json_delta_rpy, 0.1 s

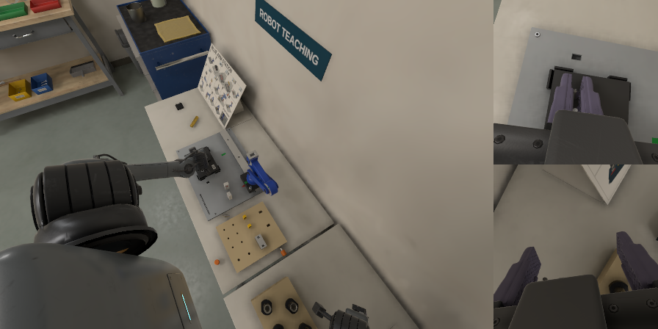R 395 -228 974, 33 -38 -86, -77 -64 0, 94. L 212 668 814, 0 71 -70, 100 1 0, 11. Base. Head 61 61. Camera 191 57 1692, 23 42 -88, 88 -48 0

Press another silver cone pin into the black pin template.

{"left": {"position": {"x": -0.3, "y": 0.4, "z": -0.9}, "grip": 0.00}}
